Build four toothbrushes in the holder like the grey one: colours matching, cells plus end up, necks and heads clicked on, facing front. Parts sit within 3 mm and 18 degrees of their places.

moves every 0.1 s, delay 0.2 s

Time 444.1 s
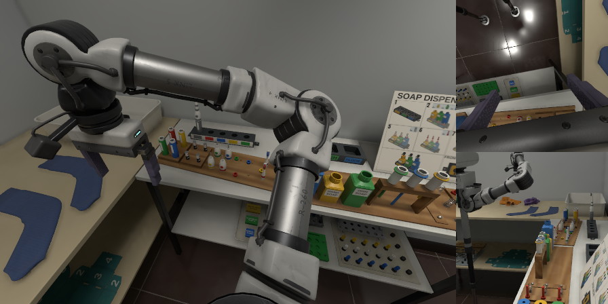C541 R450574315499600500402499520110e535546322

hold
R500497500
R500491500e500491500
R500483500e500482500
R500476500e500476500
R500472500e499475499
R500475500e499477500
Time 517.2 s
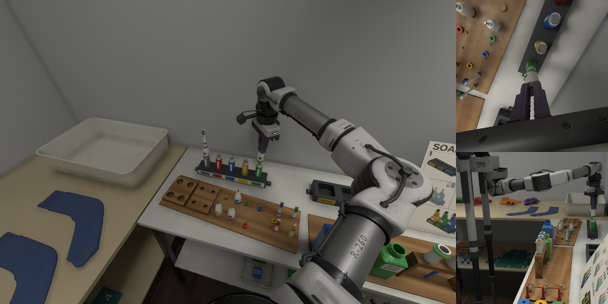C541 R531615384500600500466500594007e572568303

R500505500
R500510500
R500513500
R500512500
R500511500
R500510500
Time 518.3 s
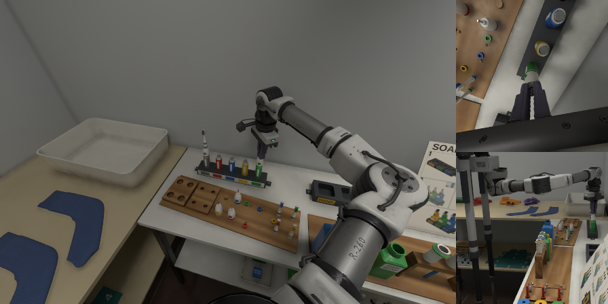C540 R531622385500600501466499594007e573571303

hold
hold
hold
R501507501
R501502501499500500513
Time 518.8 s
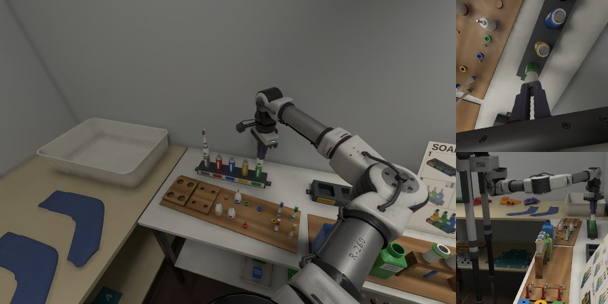C540 R531622385500600501466499594007e573572303

R500501501
R500501500
hold
hold
hold
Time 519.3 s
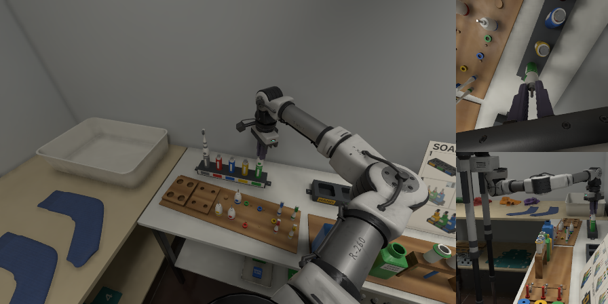C541 R531622384500600500466500594020e573571303

hold
hold
R500491500e499499501
R499482499
R496473496
R490470491
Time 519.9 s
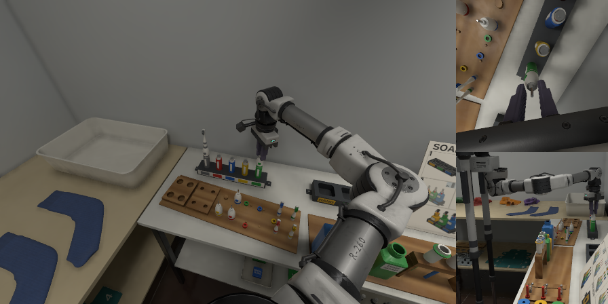C541 R531618384500600500466500594020e572570303

R478476479
R467489467500501500500
R463506462499502500500
R463519462499503501500
R464529464499504501500
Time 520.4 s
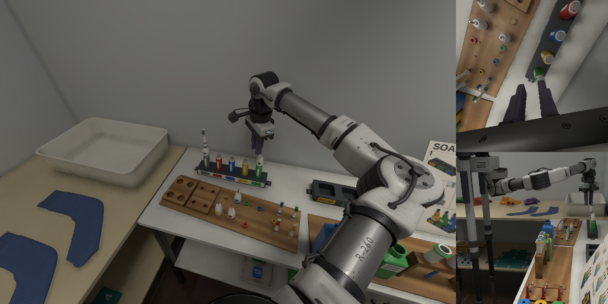C541 R521609374500600501467499594020e574565300

R465532465499504500500
R465533466499503500500
R466532466500502501500
R469530469500502501500e497516506
R473526473e496514507
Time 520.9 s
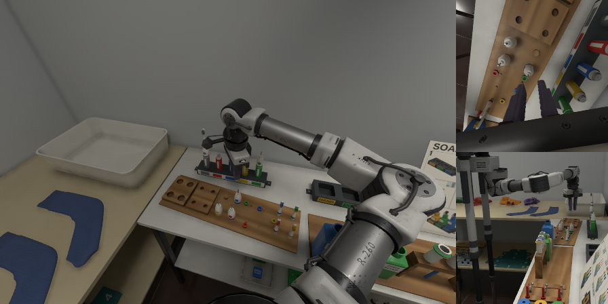C541 R503624356501600500473500596020e575571300

R481519480e496512506
R488513488e497506504
R495506494e498503502
hold
hold
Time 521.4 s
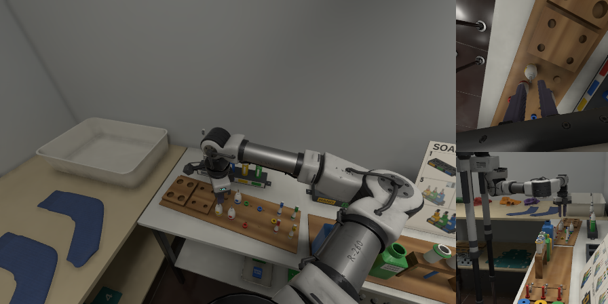C541 R492634345500600500474500597020e573576303

hold
R500505501
R500511502
R500516502
R500517501
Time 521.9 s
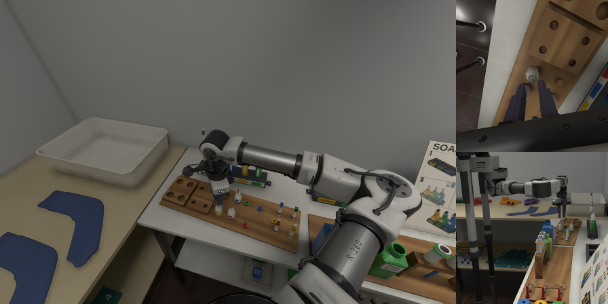C541 R492636346500600500474500597020e573577303

R500514500
R500509500
R500505500
hold
hold
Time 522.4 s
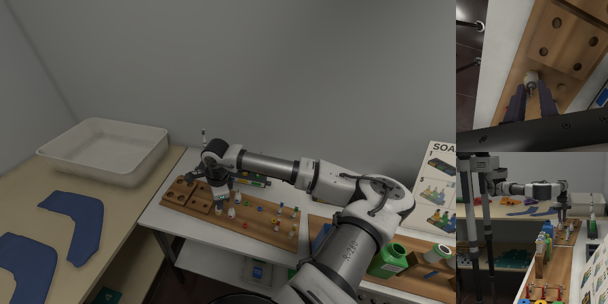C541 R492642346500600500474500597020e573580303

R500499500500500500480
hold
hold
hold
hold
hold
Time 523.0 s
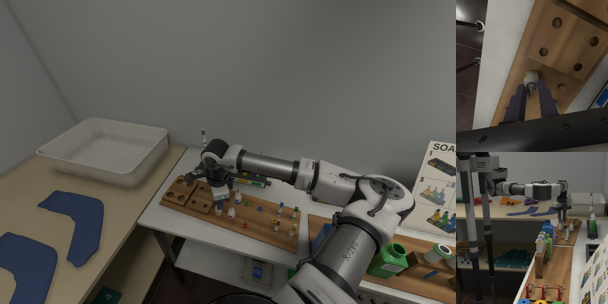C541 R492642346500600500474500597008e573580303

hold
hold
R501492500
R502482503
R508471513
R514465524
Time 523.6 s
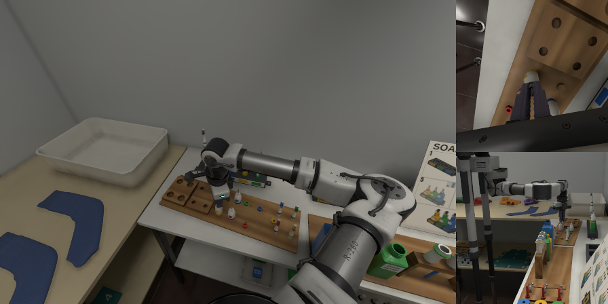C541 R492639346500600500474500597007e573578303

R519462532500499500500
R522462536500498500500
R523463539500497500500
R523464540500496499500
R525470542501496499500
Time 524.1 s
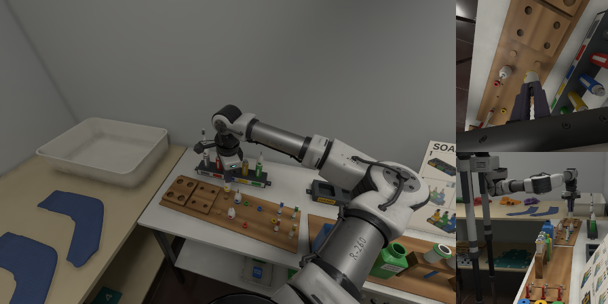C541 R502620362499600500472500596007e572569303

R527479544501496499500
R527492543
R523503538501498500500
R516509527
R510510516
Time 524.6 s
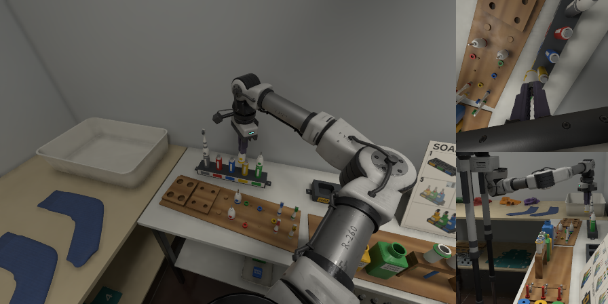C541 R516612385499600500466500594007e566565308

R505506507
hold
hold
R499500500
hold
hold
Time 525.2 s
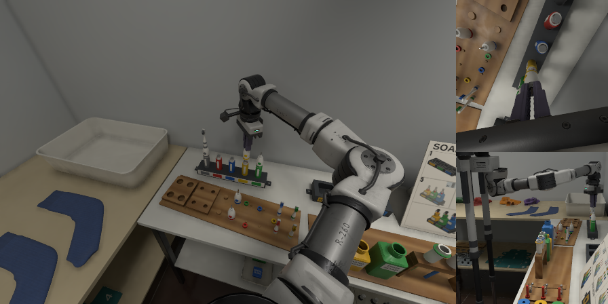C541 R518614387500600500466500594007e565567310

R500505500
R500510500
R500513500
R500513500
R500512499
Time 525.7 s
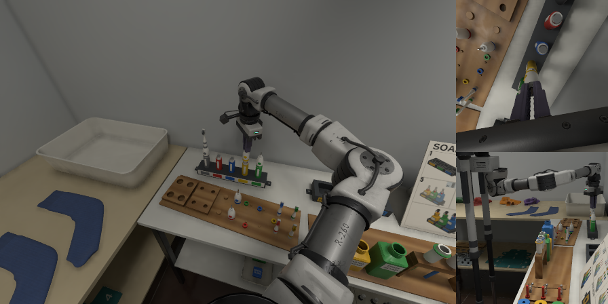C541 R517618387500600500466500594007e566568310

R500511500
R500510500
R500510500
R501513500
R501515500
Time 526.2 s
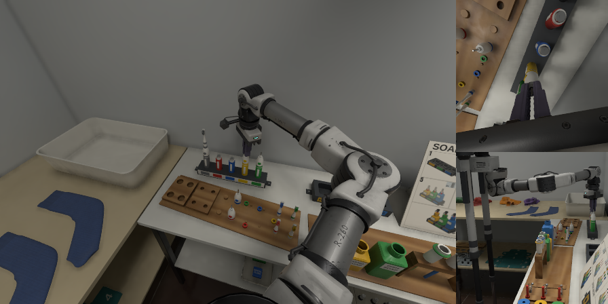C540 R517621388500600501466499594007e566571310

R500516500
hold
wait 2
R501508500
R501502500499500500513
R501500500
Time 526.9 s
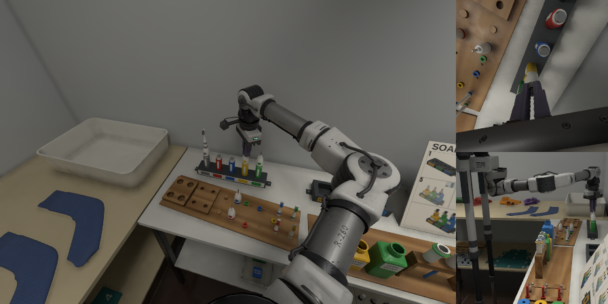C540 R517622388500600501466499594007e566571310

R500500500
hold
hold
hold
hold
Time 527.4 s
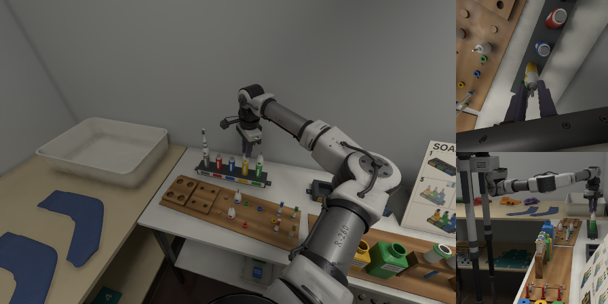C541 R518621387500600500466499594020e566570310

hold
R500492500
R500483499
R499474495e499491500
R497471488
R492478472499502500500
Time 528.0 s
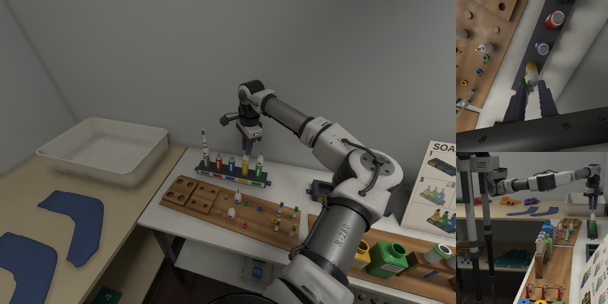C541 R517615387500600500466499594020e566568309

R488488458499504500500
R487503454499505500500
R489517457499505500500
R491534466499504500500
R493544475
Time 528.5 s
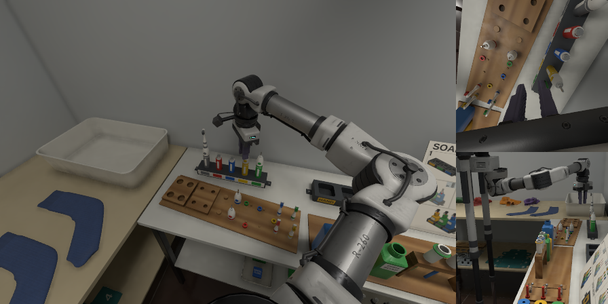C541 R512611368500600500471500596020e573566301

R494546481500501501500
R496541483500501501500
R497530487
R498518493
R499508497
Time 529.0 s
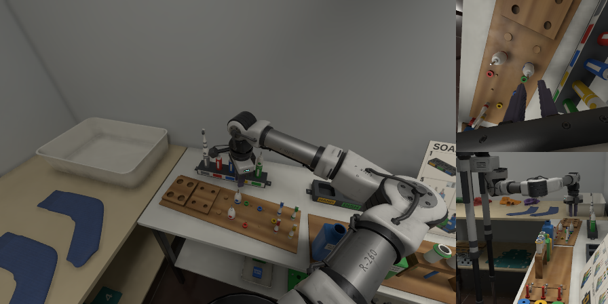C541 R510632358500600500474500597020e578575297

hold
hold
hold
R500505501
R500511501
R500517501
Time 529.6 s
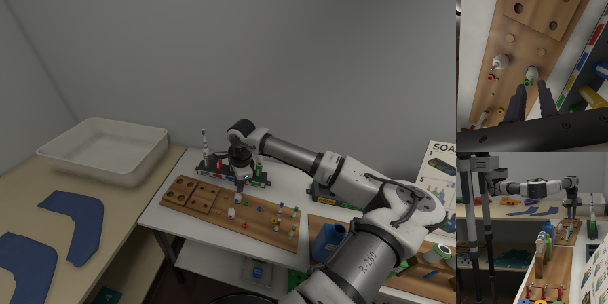C541 R509635358500600500474500597020e578577296

R500518500
R500515500
R500509500
R500504500
R500502500
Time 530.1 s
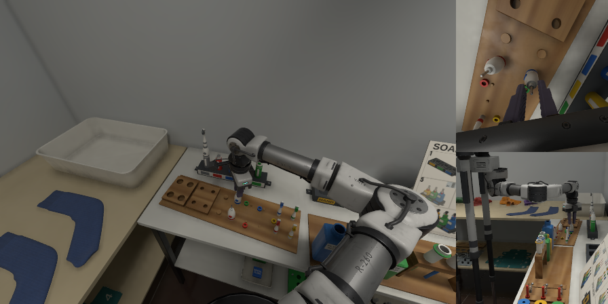C541 R509642358500600500474500597020e578580297

hold
R500500500500500500480
hold
hold
hold
hold
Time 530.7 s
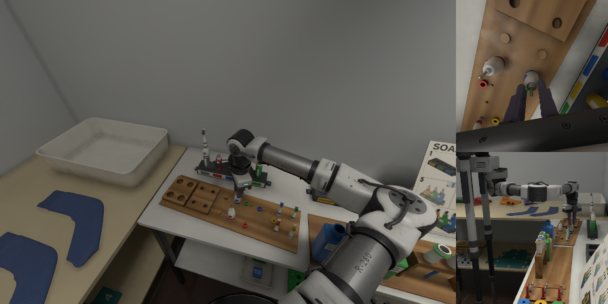C541 R509642358500600500474500597019e578580297

hold
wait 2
R500493500
R500484502
R499471508
R497461516e491484511
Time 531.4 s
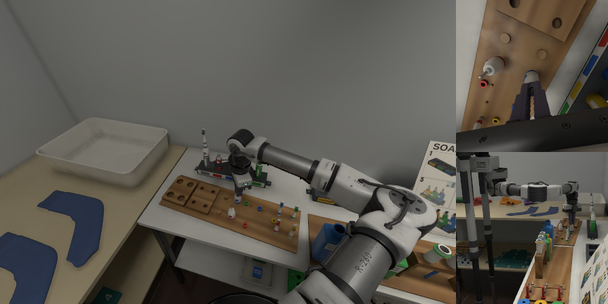C541 R509641358500600500474500597007e578579297

R496454521500499500500
R496453522
R496458522500498499500
R496466524500497499500
R495477534500496500500
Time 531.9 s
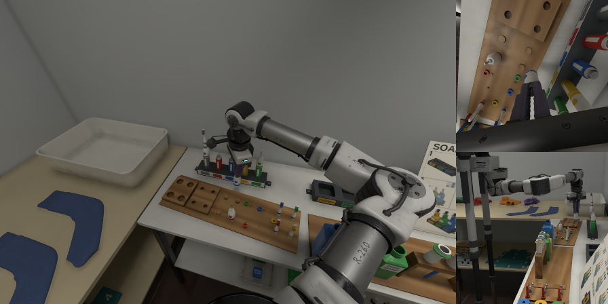C541 R508620366500600500473500596007e572569303

R494486543501496500500
R494497545501496500500
R494506539501497500500
R496510527
R498509516
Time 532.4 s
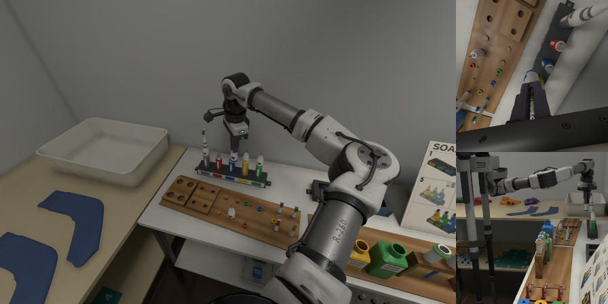C541 R505611385500600499467500594007e559566315

R500505507
hold
hold
hold
R499505501
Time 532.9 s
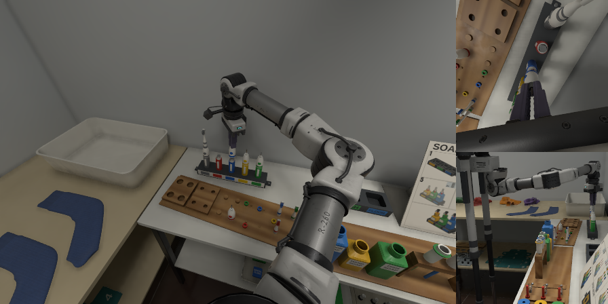C541 R504615391500600500466500594007e557567317

R499510501
R499513501
R500513500
R500511500
R500510500
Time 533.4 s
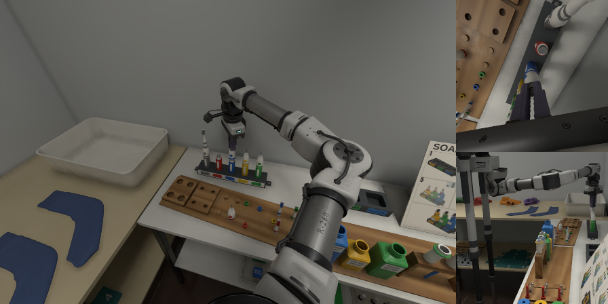C541 R504619391500600500466500594007e557569317

R500510500
R500510500
R500513500
R500515500
R501516500
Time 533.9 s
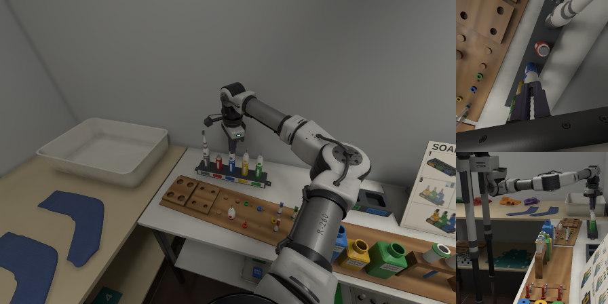C540 R504622392500600501466499594007e557571318

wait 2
R500515500
R500514500
R500508500
R500502500499500499513
R500500500
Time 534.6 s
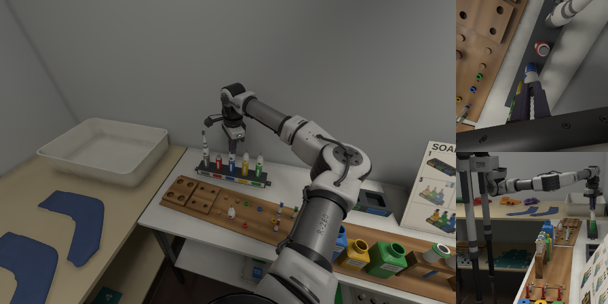C540 R504622392500600501466499594007e557571317

hold
R500500500
hold
hold
hold
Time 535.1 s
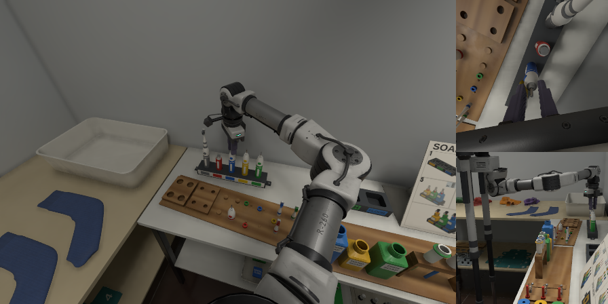C541 R504621391500600500466500594020e557570317

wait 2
R500492500
R500484499
R500475495
R500471488
R499476473
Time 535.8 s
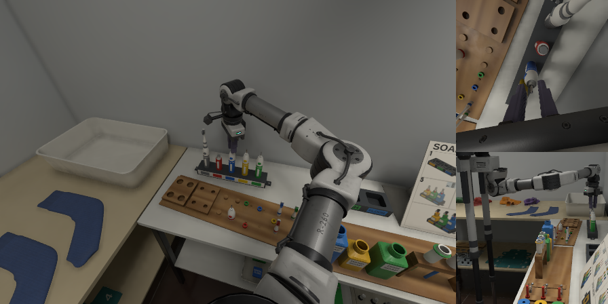C541 R504617391500600500466500594020e557567317

R499488457499501501500
R500504450499502500500
R499516449499503500500e527511477
R499527452499504500500e525516478
R499533454499504501500
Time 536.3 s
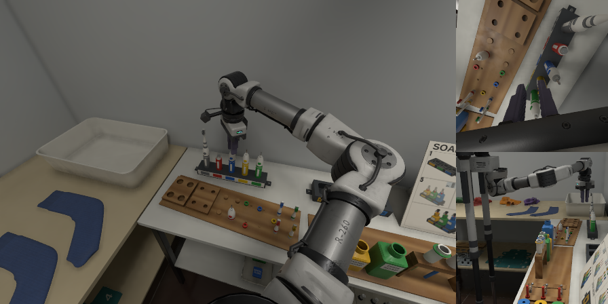C541 R504611373501600501468500595020e568565307

R499535455499503501500
R499534456499502500500
R500531460499502500500
R500526466
R500519475
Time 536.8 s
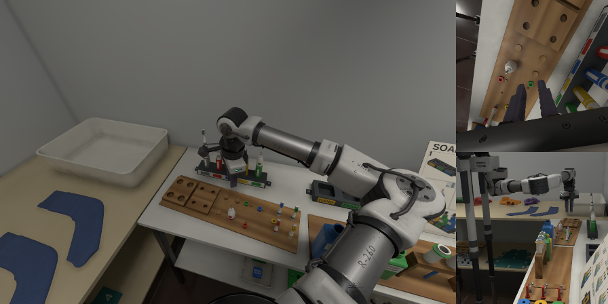C541 R503627350501600500473500596020e578573296

R499512485
R499506493
hold
hold
hold
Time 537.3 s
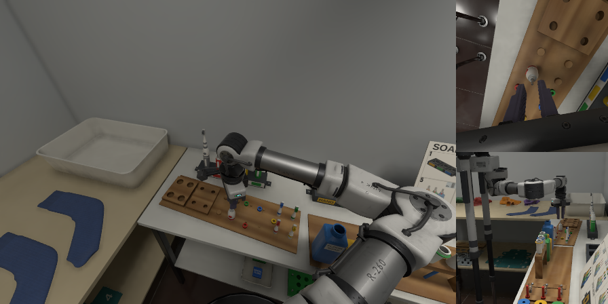C541 R503634341500600500474500597020e581576292

R501505501
R502511502
R502517502
R500518501
R500515500
R500509500
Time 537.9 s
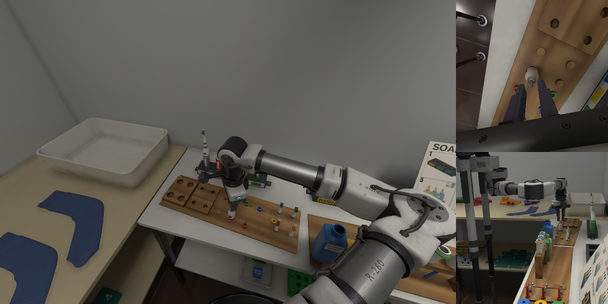C541 R504639342500600500474500597020e581579292

R500504500
hold
hold
R500500500500500500480
hold
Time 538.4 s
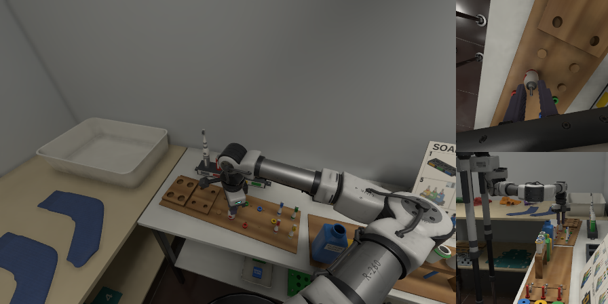C541 R504643342500600500474500597020e581580292

hold
hold
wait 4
R500493500
R500485502
R497477513
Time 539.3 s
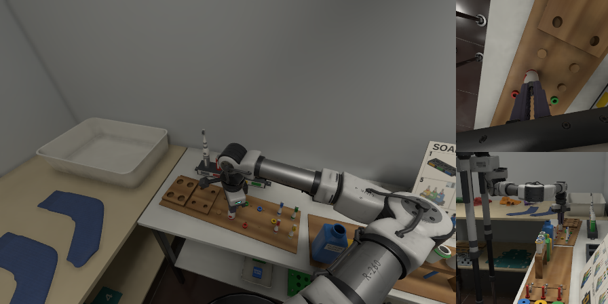C541 R504643342500600500474500597007e581580292

R494473525
R491470536500499500500
R490469541501498500500
R489469543501498500500
R490469544501497500500e475488526
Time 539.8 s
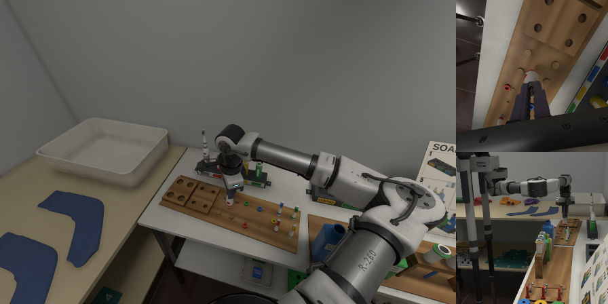C541 R501629353500600500473500596007e574573301

R490468544501497500500e474490525
R490470544501497500500e472487524
R489476546501497500500e468487525
R488484549501497500500e465492526
R489497546
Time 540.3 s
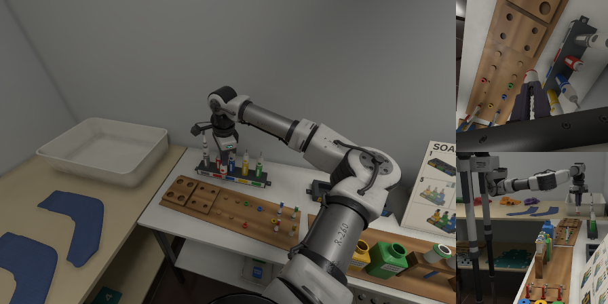C541 R495613378500600500468500595007e560566314

R491506539501499499500
R495510527
R497509515
R500506506
R500503502
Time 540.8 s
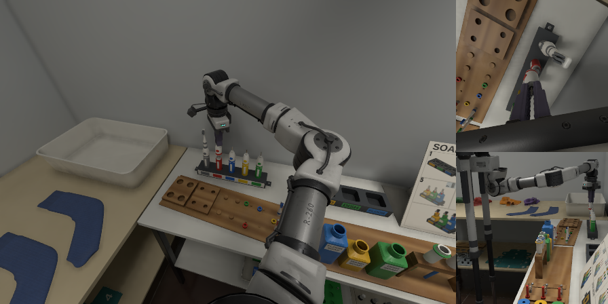C541 R491614394500600500466500594007e547567323

hold
hold
hold
R500504500
R500509500
R500513500
